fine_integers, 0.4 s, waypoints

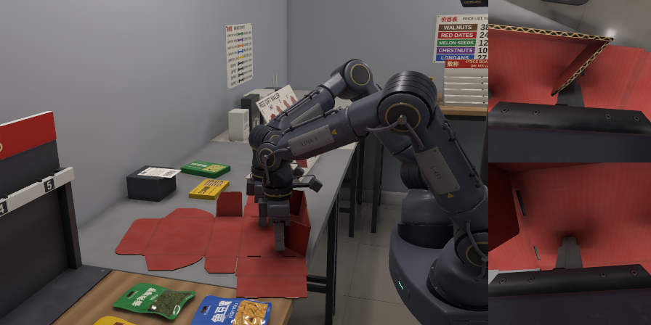R 519 -53 15, 5 0 -100, -2 100 0, 0. L 474 96 23, -3 0 -100, -2 100 0, 0. Base. Camera 477 1136 545, 7 -95 -29, -100 -7 -2
51857,-5265,1524,-326,30911,-17,0,47431,9593,2263,351,-31122,51,0,0,0,0

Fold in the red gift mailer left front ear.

51873,-5284,867,-358,30900,-28,17,44381,5990,2325,344,-30405,7,31,8,-4,0
